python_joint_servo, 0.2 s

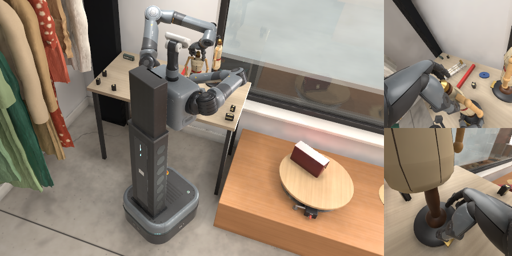R joints 95 17 -101 101 -140 68 -20, 453 157 30, 18 52 -83, 91 -41 -6, 42, tips 18 5 123, 27 82 125, 6 44 74, -13 41 66. L joints 132 67 -111 109 -81 106 -33, 463 189 319, 17 3 -98, 1 -100 -3, 70, tips 17 -3 124, 27 -90 125, 6 -90 125, -13 -40 67. Torso joints 577. Base. Camera -967 -1007 1428, 57 47 -68, 69 -72 8
right.servo_j([1.663, 0.302, -1.763, 1.755, -2.439, 1.193, -0.349])
right.gripper.move(0.042)
right.move_thumb(0.018, 0.005, 0.123)
right.move_index(0.027, 0.082, 0.125)
right.move_middle(0.006, 0.044, 0.074)
right.move_ring(-0.013, 0.041, 0.066)
left.servo_j([2.305, 1.169, -1.939, 1.902, -1.410, 1.853, -0.581])
left.gripper.move(0.070)
left.move_thumb(0.017, -0.003, 0.124)
left.move_index(0.027, -0.090, 0.125)
left.move_middle(0.006, -0.090, 0.125)
left.move_ring(-0.013, -0.040, 0.067)
torso.move(0.577)
base.move(0.000, 0.000, 0.000)

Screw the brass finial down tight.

right.servo_j([1.653, 0.293, -1.770, 1.737, -2.431, 1.187, -0.358])
right.move_thumb(0.017, 0.006, 0.124)
right.move_index(0.027, 0.085, 0.125)
right.move_middle(0.006, 0.044, 0.073)
right.move_ring(-0.013, 0.041, 0.065)
left.servo_j([2.333, 1.129, -2.002, 1.864, -1.361, 1.840, -0.531])
left.move_index(0.028, -0.089, 0.125)
left.move_middle(0.006, -0.089, 0.125)
torso.move(0.576)
